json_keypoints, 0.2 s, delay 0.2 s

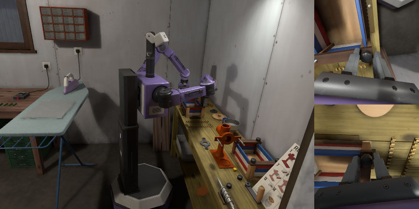R 539 27 122, -1 0 -100, -5 -100 0, 34. L 468 261 122, 0 0 -100, -82 57 0, 33. Base. Camera -418 -1344 760, 34 86 -38, 94 -35 4
{"right": {"points": [540.3, 26.8, 241.8, 540.6, 53.5, 121.8, 537.9, 0.1, 121.8]}, "left": {"points": [467.8, 260.5, 241.6, 445.7, 276.0, 121.7, 489.5, 245.3, 121.5]}, "base": [0.0, 0.0, 0.000]}

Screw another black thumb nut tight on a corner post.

{"right": {"points": [539.8, 26.9, 241.5, 530.7, 42.3, 121.5, 548.1, 11.4, 121.5]}, "left": {"points": [468.3, 260.9, 241.5, 450.2, 261.8, 121.6, 485.6, 260.1, 121.4]}}
